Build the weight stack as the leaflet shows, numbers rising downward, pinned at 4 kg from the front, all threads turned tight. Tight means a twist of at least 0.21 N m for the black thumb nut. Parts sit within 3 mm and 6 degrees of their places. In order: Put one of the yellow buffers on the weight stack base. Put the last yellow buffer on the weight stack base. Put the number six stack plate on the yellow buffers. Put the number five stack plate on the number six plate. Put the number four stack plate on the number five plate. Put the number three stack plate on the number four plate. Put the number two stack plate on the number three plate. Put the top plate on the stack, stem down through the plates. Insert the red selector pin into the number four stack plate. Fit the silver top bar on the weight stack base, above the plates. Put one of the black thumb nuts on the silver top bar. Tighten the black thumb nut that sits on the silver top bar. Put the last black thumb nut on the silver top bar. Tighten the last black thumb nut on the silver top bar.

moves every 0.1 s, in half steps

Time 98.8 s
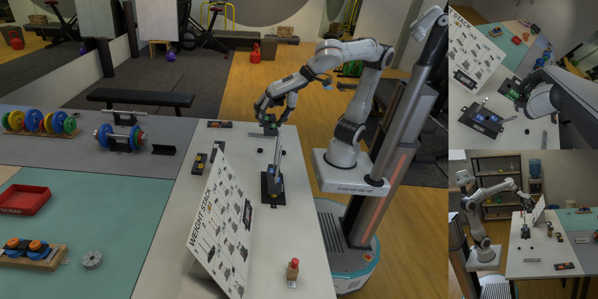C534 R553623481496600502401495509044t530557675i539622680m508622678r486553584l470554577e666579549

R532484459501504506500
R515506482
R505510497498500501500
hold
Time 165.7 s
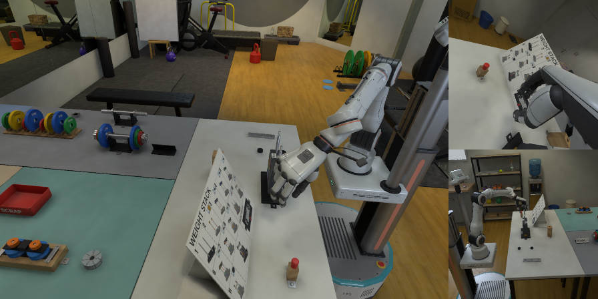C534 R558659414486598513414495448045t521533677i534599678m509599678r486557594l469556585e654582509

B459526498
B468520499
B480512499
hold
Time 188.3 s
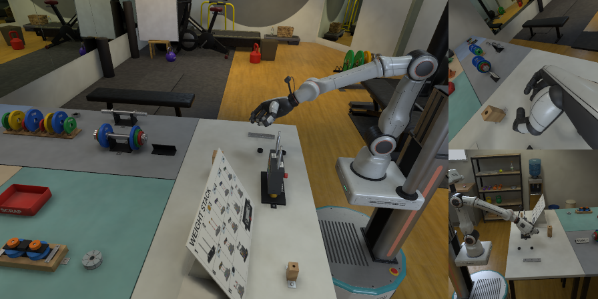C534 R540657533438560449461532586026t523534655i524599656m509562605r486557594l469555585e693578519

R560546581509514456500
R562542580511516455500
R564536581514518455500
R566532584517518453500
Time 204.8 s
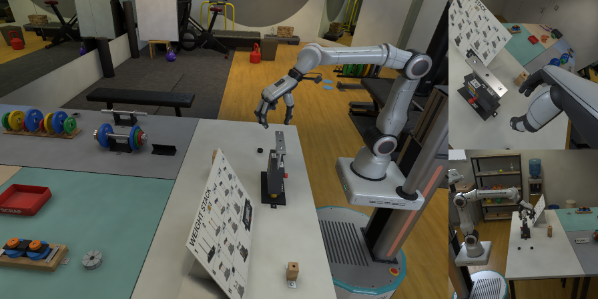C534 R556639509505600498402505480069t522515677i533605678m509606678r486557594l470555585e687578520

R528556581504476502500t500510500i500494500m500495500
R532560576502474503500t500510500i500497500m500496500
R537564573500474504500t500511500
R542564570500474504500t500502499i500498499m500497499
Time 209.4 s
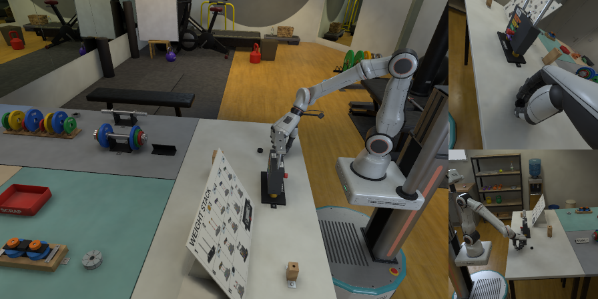C534 R579697540498600498422498437022t521541677i534585679m509584679r486557594l470555585e679578524

Rt501514497i499495498m500497498r500500496l501500496
Rt502519495i499493497m500495496
R501500502m500494497r500500496l501501496
R501490502i498492497m499492497r500500496l501501496
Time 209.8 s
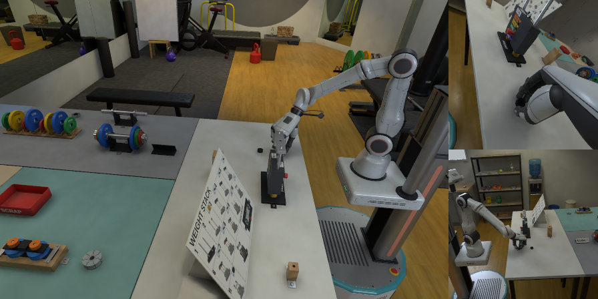C534 R579697540498600498423497437019t521545677i534585678m509585678r486557589l470556580e679578524

R500476500i498491498r500500496
R499452498r500501496l500501497
R498434497r500501496l500501497
R492416486500498500500
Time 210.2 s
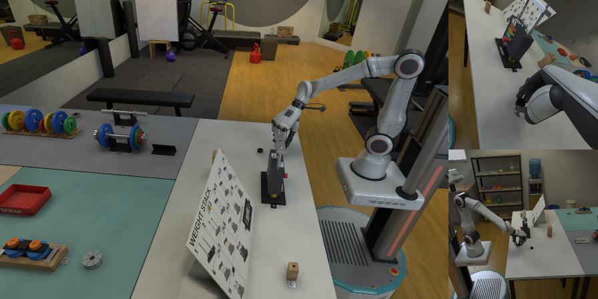C534 R579685539498600498423497437019t521544677i534584679m508584678r486558584l470558576e684578521

R484404472500496500500i498491497m500493497r499501496l500501497
R476404458500494500500
R471406450500494500500
R471414445499494498500r500502498l500501498
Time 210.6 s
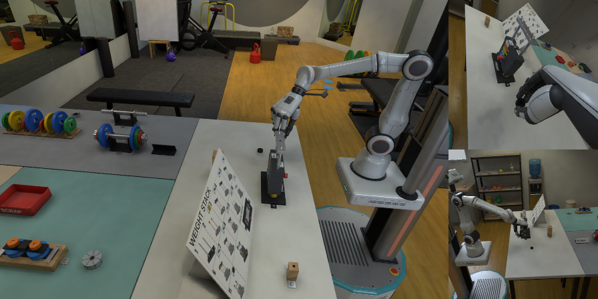C534 R574667531497600499425497434019t521544677i534584679m508585678r486558581l469558573e690578519

R473414440499494498500
R475416436499494498500
R476416433498494501500t501516496r499502499
R475420432497494502500
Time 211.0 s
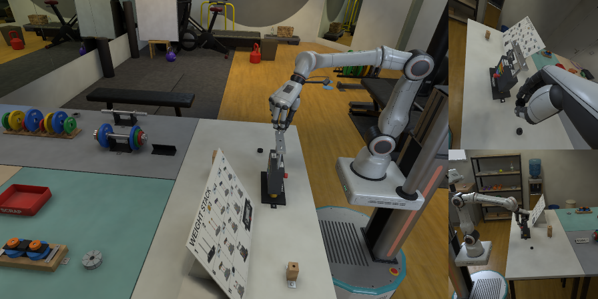C534 R568646515498600499428498430019t521544677i534584679m508584678r486561579l469559572e690578519

R474422430496492500500
R473428428496492500500
R470434423497494502500
R472444422498494501500
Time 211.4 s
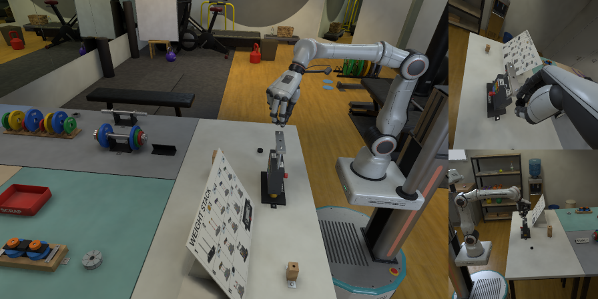C534 R562631498499600498432497426019t521544677i534584678m508584678r485561579l469559572e685578521

R473460428498494501500
R480486449498496501500
R491508473
R498512492
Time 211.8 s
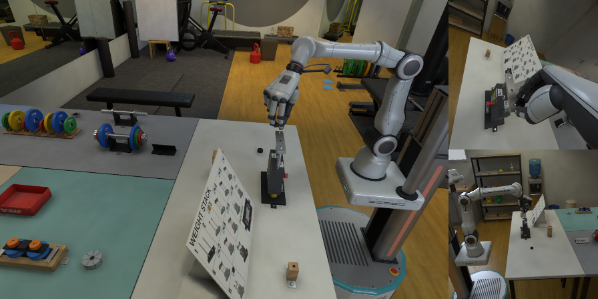C534 R558629488499600498434498425019t521544677i534584678m508584678r485561579l469559572e679578520

R502504499
hold
hold
hold
hold
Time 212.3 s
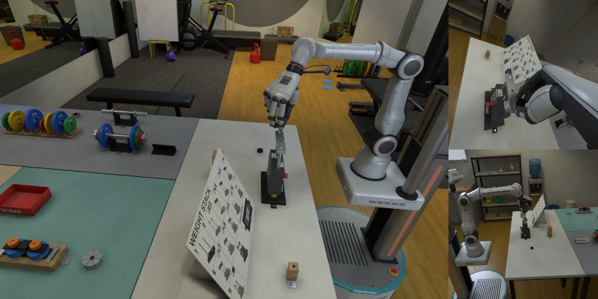C534 R558629488499600497434497425019t521544677i534584678m508584678r485561579l469559572e679578520

R502498503
hold
hold
R501500502
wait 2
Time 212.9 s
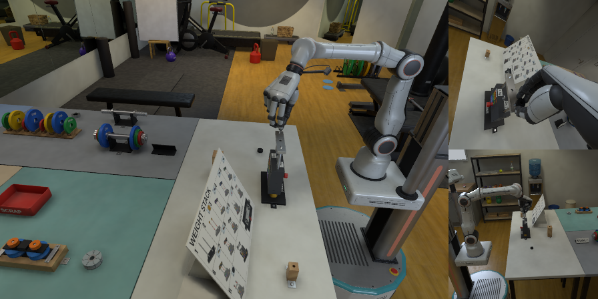C534 R558629488498600497434497425019t521544677i534584678m508584678r485561579l469559572e679578520

R502502499501500502500
R503504498i498490496
R505506497
R503508498
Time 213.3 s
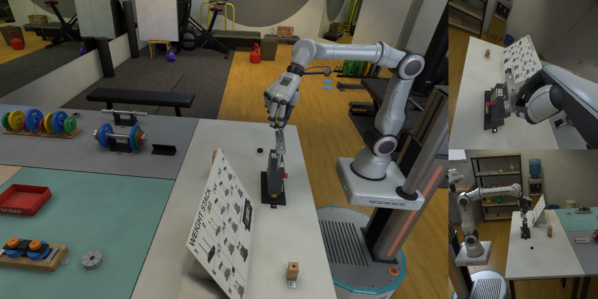C534 R558630488498600498434497425019t521544677i534584678m508584678r485561579l469559572e680578520

hold
hold
hold
R501504502
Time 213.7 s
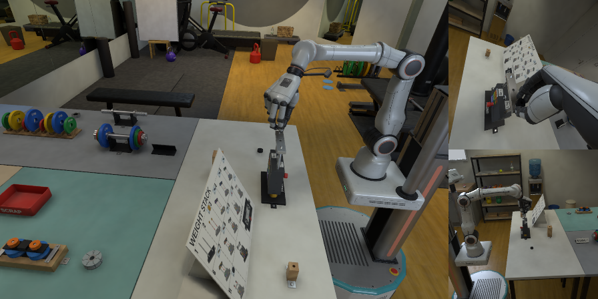C534 R558631488498600498434497425019t521544677i534584678m508584678r485561579l469559572e680578520

R501510502502500499500
R501510502
R501508502t503517495i498491497
hold
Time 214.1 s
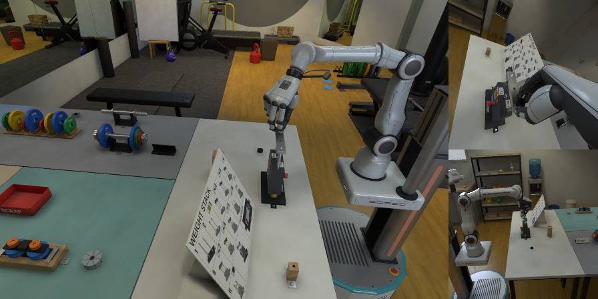C534 R558633488498600499434498425019t521544677i533584678m508584678r485561579l469559572e680578520

R503502501
hold
hold
R503498501500510500500
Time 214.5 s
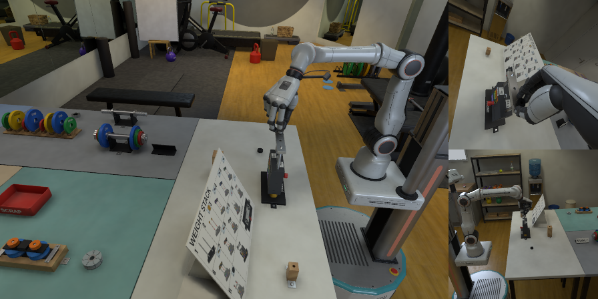C534 R558634488498600499433498425019t521544677i533584678m508584678r485561579l469559572e680578520

R503498501500522500500
R503496501499538503500
R504498500501550502500
R504496500501556502500
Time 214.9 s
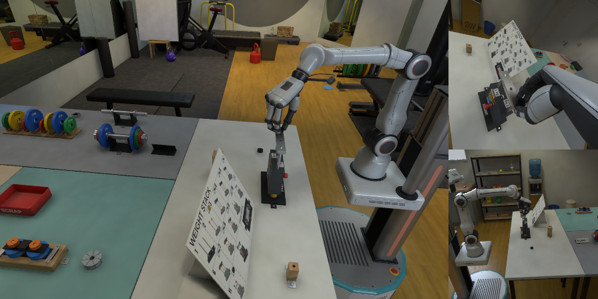C534 R558634488498600499414498449019t520545677i533584678m508585678r485561579l469559572e687578521

R503496501501556502500
R503498501501556502500
R503498498501556502500
R502496499503556501500t503515496i498490497m500492497
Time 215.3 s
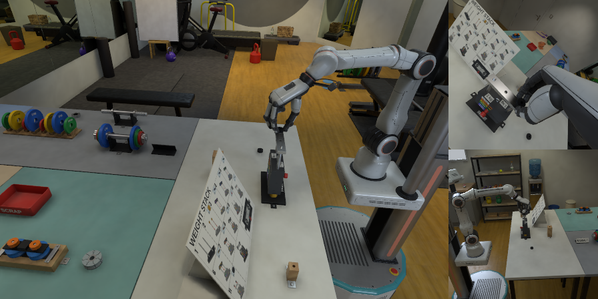C534 R558634488498600500401498484019t520545677i533584678m508585678r485561579l469559572e692578522

R502496499503558501500
R502496499503564501500
R502496499501570502500
R499496498500574500500
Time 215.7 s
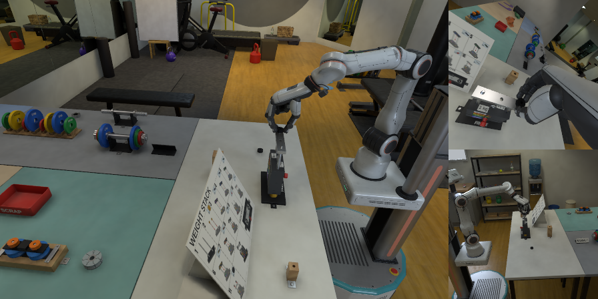C534 R558634488497600501408497539019t521545677i533585678m508585678r485561579l469559572e688578522

R499496498502572499500
R499496498503560498500
R499496498502540499500
R499496498502522499500
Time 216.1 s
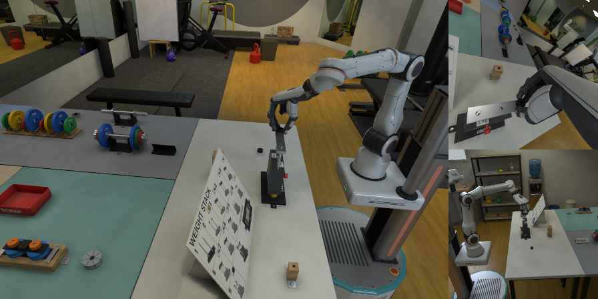C534 R558634488498600502430497571019t520544677i533584678m508585678r485561579l469559572e677578516

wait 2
Rt504512497i499492497m500494497
Rt501504499i500497499m500498499
Rt500499500i500501500m500501500
Rt500499500i499501500m500501500
Rt500498500i499502500m500502500
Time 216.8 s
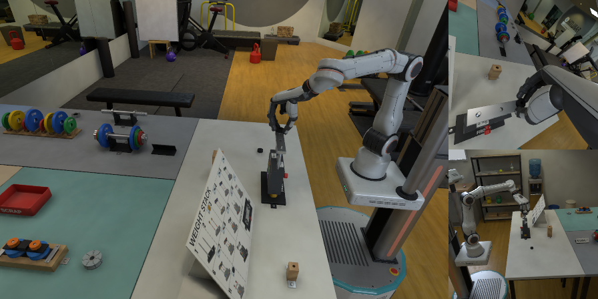C534 R558634487499600503431497572022t520543677i534586678m508587678r485561579l469559572e676578515

Rt500498500i500502500m500502500
Rt501495500i500507500m500506500r500499502l500499502
Rt501491500i500512500m500512499
Rt501494500i500510500r500497509l500499506
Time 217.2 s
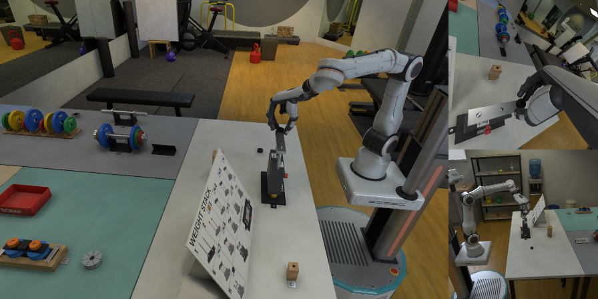C534 R557634487499600503431497572031t520539677i533591678m508592678r485560580l468559573e676578515

Rm501505500r500498506l502497509
Rr501497506
Rt501500500r501498505l500500504
R501498506l500500503
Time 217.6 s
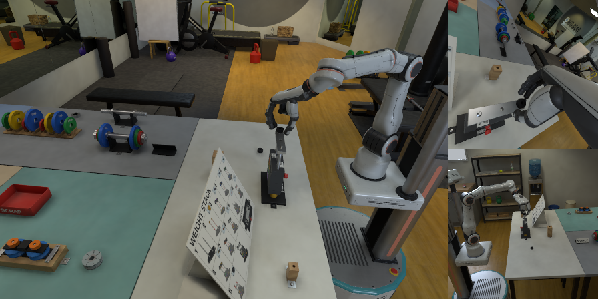C534 R557634487499600503431497572044t521534677i533599678m509599678r486556589l469556582e675579515

R498500517496500498500r500500503
R493502525495498496500r499501502
R478500510496494498500r499501502
R465500490498490501500
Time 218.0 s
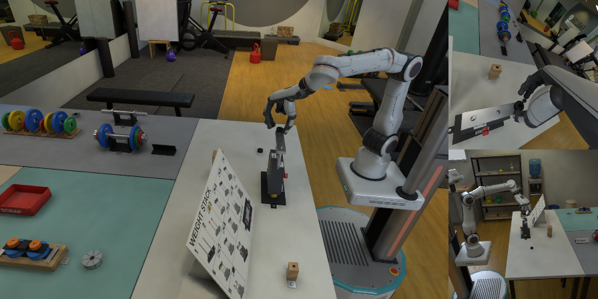C534 R555634490501600500429501570046t520531677i533599678m509599678r486557593l469556584e674579515

R456500495501486502500
R458498515500486500500t502506499
R471498535498486501500t501507499
R492498546499486503500t498508499
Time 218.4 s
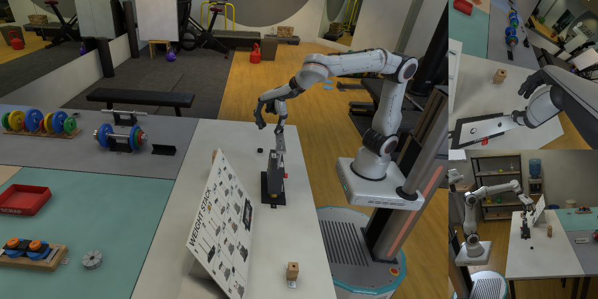C534 R547634491502600500422501563046t527531677i533599678m509599678r486557593l469556584e670579514

R518496543499488503500t494507499
R537498529501486502500t490502499
R548500503501484502500t491496500
R545500481501486502500t494493501
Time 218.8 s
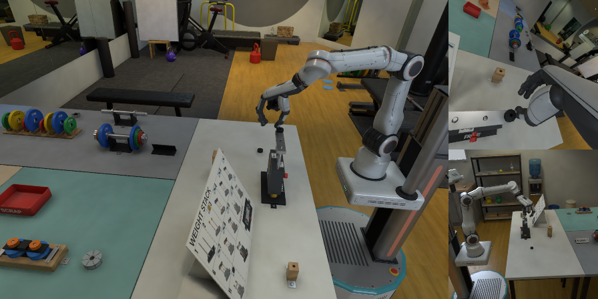C534 R552634497501600500416501554034t519544675i533599678m509599678r486557593l469556584e679578518

R529500463500486500500t498490502
R509500451500486500500t501490502
R481500455500488500500t504492501
R464500465500486500500t507497501
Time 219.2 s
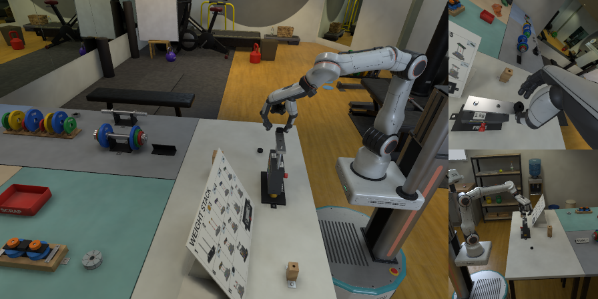C534 R554634488500600501411500546048t514529677i533599678m509599678r486557593l469556584e680578518

R456500491498486501500t508502500
R458498515498488501500t506506500
R472498536498488501500t503509499
R492498546498486501500t499510499
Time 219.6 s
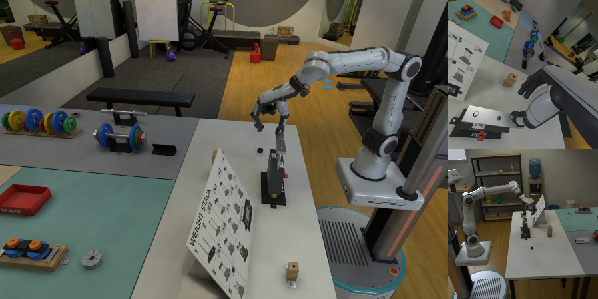C534 R546634489501600500407501537049t529529677i533599678m509599678r486557593l469556584e675578517

R518498543499486503500t493509499
R538498534501484502500t489504500
R548498507501484502500t487495501
R546502480500486500500t491489501
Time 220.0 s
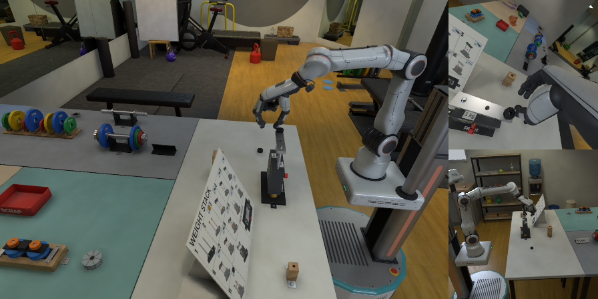C534 R551634495500600500404500527032t522546675i533599678m509599678r486557593l469556584e683578520

R532502459500486500500t495487502
R511500450500486500500t501487502
R485500453499486498500t505492501
R465500467499486498500t507498501
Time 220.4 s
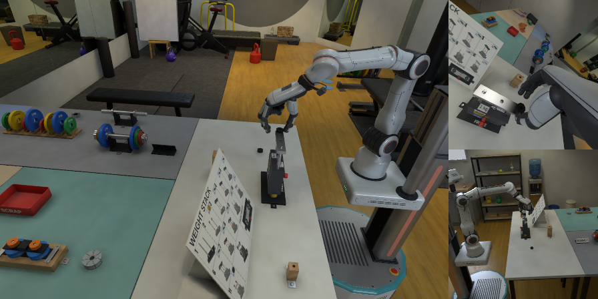C534 R553634486500600501401500516050t514527677i533599678m509599678r486557593l469556584e684578520

R456500491500486500500t508503500
R458498515498486501500t506509500
R473498534498486501500t502513499
R492498546499486503500t495514498
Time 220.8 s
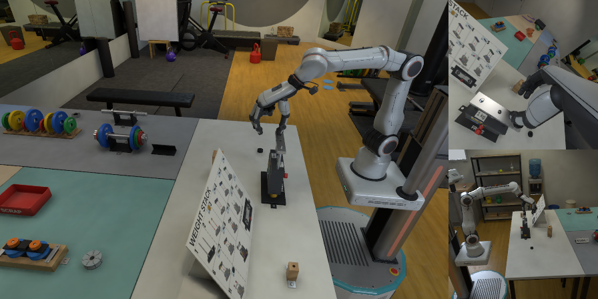C534 R546634486502600500400502506051t533527678i533599678m509599678r486557593l469556584e677578518

R515500547500486504500t490512498
R535500537501484502500t483504499
R549500509500484500500t486493501
R548500479500486500500t492488502
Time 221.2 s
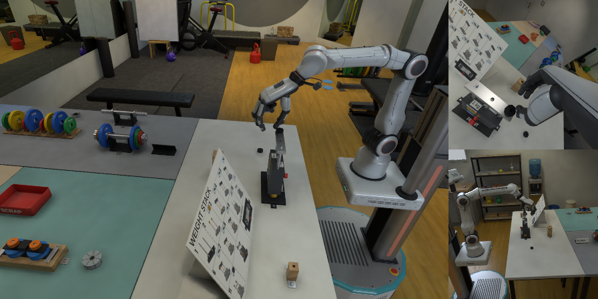C534 R550634492500600500400500496032t519546674i533599678m509599678r486557593l469556584e684578520

R533500461500486500500t496488503
R512500449500486500500t503489503
R487500452499486498500t507495502
R467500466499486498500t510501501
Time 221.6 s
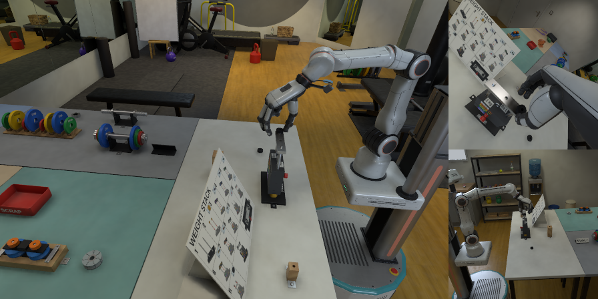C534 R553634484500600501401500485052t514525677i533599678m509599678r486557593l469556584e685578520

R456502491500486500500t508507500
R457500513498486501500t504512499
R473500534498486501500t498514498
R493498548499486503500t492512498
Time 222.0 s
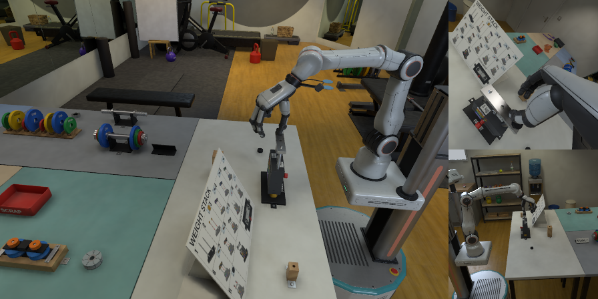C534 R546635483501600500403501476045t535533677i533599678m509599678r486557593l469556584e677578519

R516500548501484502500t489506498
R538500534500484500500t487496500
R549502504500486500500t490489502
R553498484500486500500t491480504
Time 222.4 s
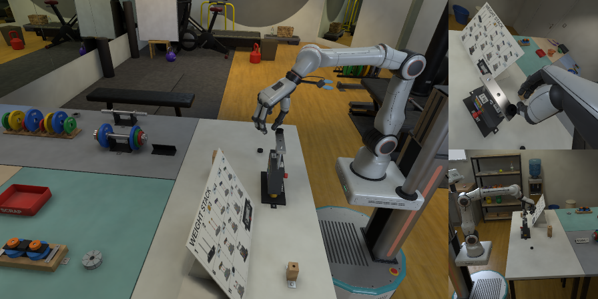C534 R550635489500600500406500466020t521558670i533599678m509599678r486557593l469556584e682578520

R540498466500484500500t495471506
R526496453499484498500t500462508
R501506453500486496500t508462508
R482510460497488495500t517468507
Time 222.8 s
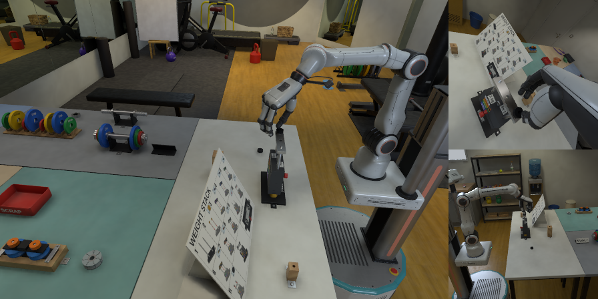C534 R552633483498600502411499455044t499534673i533599678m509599678r486557593l469556584e682578520

R469514483495490496500t523480505
R469514502496490498500t528490504
R481514504t528501503
Rt527509501
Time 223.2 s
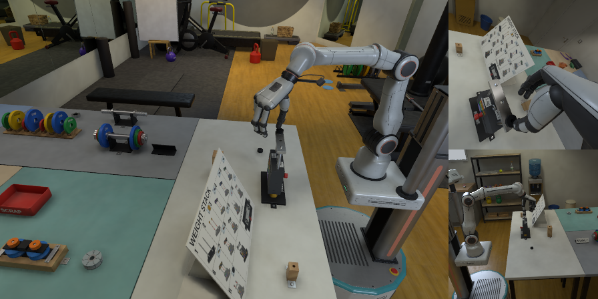C534 R546633482500600503415502447066t512512677i533599678m509599678r486557593l469556584e673579518

Rt525515501
R505516493t525520500
Rt525524499
Rt524527498
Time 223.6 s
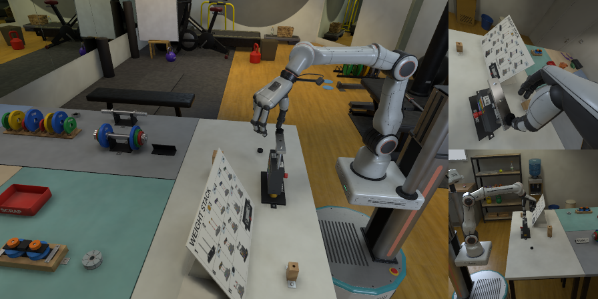C534 R546632483500600504415502447064t516514678i533599678m509599678r486557593l469556584e672579519

R504512486t525530497
R503500485t525533496
R502490483t525536495
R501480481492506502500t525539493
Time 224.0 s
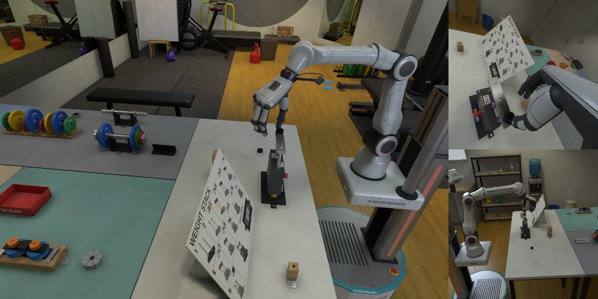C534 R546632484500600504416502446061t518517678i533599678m509599678r486557593l469556584e673579519

R511474487t525542492
R532478496t525544491
R546488515497506502500t500511498
R549496530497504502500t483483505
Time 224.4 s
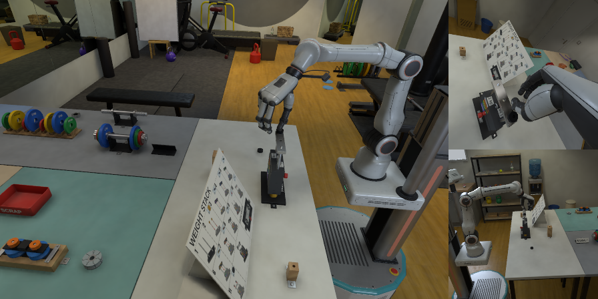C534 R552629483499600501415499447020t541557671i533599678m509599678r486557593l469556584e679578519

R541496527497502502500t482478506
R529498518t488485503
R516500512
R507500505t498497500
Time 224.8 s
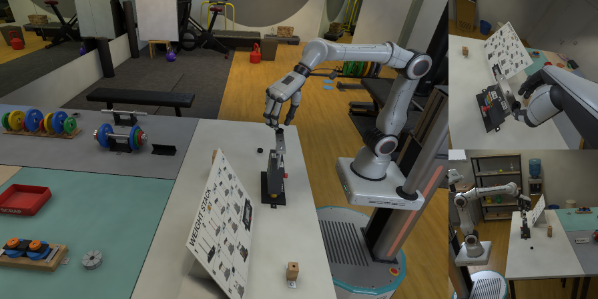C534 R558629488498600499415497448042t522535677i533599678m509599678r486557593l469556584e687578521

hold
hold
hold
R501506502
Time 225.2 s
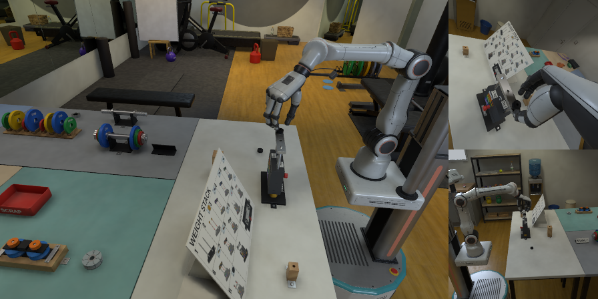C534 R558629488498600499415498448044t522534677i533599678m509599678r486557593l469556584e687578521

R501514502
R501520502
R501520502
R503518501
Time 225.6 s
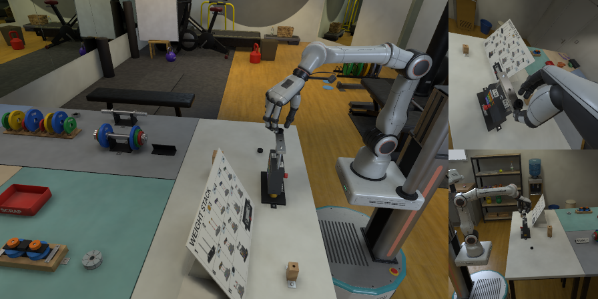C534 R558633488498600499415498448044t522534677i533599678m509599678r486557593l469556584e687578521

R501516502
hold
hold
hold
Rt500503500i500496500m500497500
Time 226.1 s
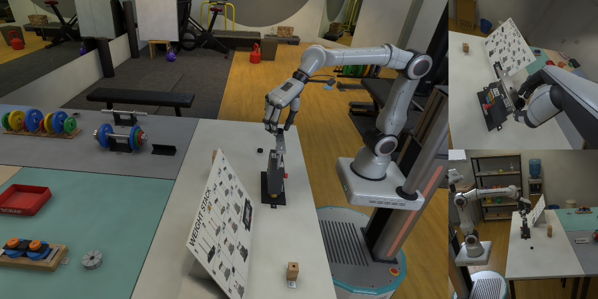C534 R558635488498600499415498448044t522534677i533599678m509599678r486557593l469556584e687578521

Rt500505500i500494500m500495500
Rt500505500i500494500m500495500
Rt500505500i500494500m500495500
Rt500504500i500494500m500495500
